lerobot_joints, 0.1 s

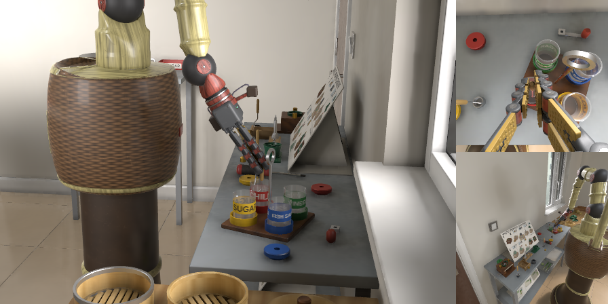R joints 53 15 54 95 104 26 28, 449 -350 130, 55 -1 -84, -2 -100 0, 8. Torso joints 424. Camera 472 -1832 603, -7 96 -29, 100 7 1
{"j1.pos": 52.6, "j2.pos": 15.2, "j3.pos": 54.0, "j4.pos": 95.2, "j5.pos": 103.8, "j6.pos": 26.2, "j7.pos": 28.2, "grip.pos": 6, "t1.pos": 423.7}

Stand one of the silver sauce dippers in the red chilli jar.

{"j1.pos": 52.5, "j2.pos": 15.4, "j3.pos": 55.1, "j4.pos": 94.3, "j5.pos": 105.0, "j6.pos": 26.2, "j7.pos": 27.0, "grip.pos": 0, "t1.pos": 423.7}
